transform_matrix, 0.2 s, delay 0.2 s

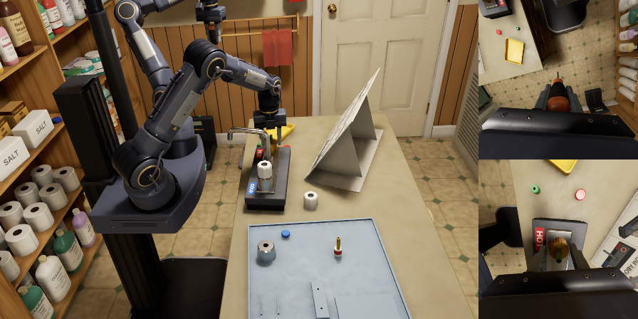R 412 144 106, 0 0 -100, 100 10 0, 46. L 189 490 381, 0 -1 -100, -94 34 -1, 29. Base. Camera 488 -1055 867, -14 81 -57, 99 10 -10
right matrix: -0.098 0.995 -0.002 0.412 0.995 0.098 -0.003 0.144 -0.003 -0.002 -1.000 0.106; gripper: 0.046
left matrix: -0.337 -0.942 0.003 0.189 -0.942 0.337 -0.008 0.490 0.006 -0.006 -1.000 0.381; gripper: 0.029
base: 0.000 0.000 0.000

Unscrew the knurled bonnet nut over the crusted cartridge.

right matrix: -0.098 0.995 0.003 0.413 0.995 0.098 0.001 0.144 0.001 0.003 -1.000 0.106; gripper: 0.008
left gripper: 0.000
